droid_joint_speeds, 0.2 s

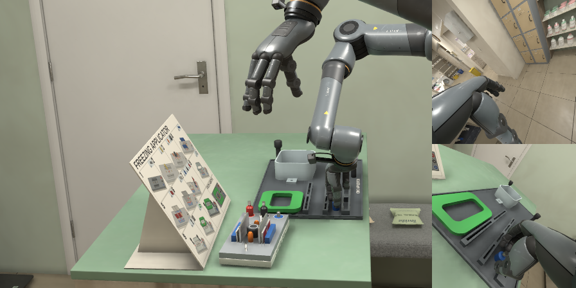R joints 81 54 -106 106 -109 91 -16, 415 -213 39, 0 0 -100, -1 -100 0, 30, tips 17 24 123, 26 70 124, 6 70 124, -13 40 66. L joints 101 82 -72 83 -106 97 -117, 602 336 463, 0 0 -100, -71 -70 0, 96, tips 17 13 122, 29 -106 123, 6 -107 125, -18 -107 121. Torso joints 759. Camera 682 1517 748, 2 -96 -29, -100 0 -7

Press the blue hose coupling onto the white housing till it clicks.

[-0.03, -0.03, -0.01, -0.04, -0.02, -0.02, 0.00, 0.69, 0.000, 0.000, 0.000, 0.000, 0.000, 0.000, 0.000, 0.000, 0.000, 0.000, 0.000, 0.000, 0.00, 0.00, 0.00, -0.01, 0.00, 0.00, 0.00, 0.00, 0.000, 0.000, 0.000, 0.000, 0.000, 0.000, 0.000, 0.000, 0.000, 0.000, 0.000, 0.000, 0.000]
